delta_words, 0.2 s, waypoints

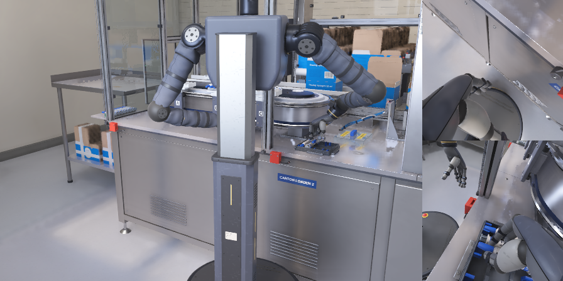R 484 563 1898, -17 94 -30, -79 5 62, 1, tips 15 36 124, 16 58 125, 7 45 63, -10 43 56, -22 42 51. L 134 651 1860, 61 72 -32, 37 -62 -69, 96, tips 15 12 123, 21 -106 124, 4 -106 125, -13 -107 122, -28 -104 102. Base. Camera 1416, 0 28 96, 100 2 0

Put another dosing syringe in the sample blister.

R down 15 tipaway 0 close 1t502511496i501490497m500499501r500500500l501500500 L right 0 B500500500
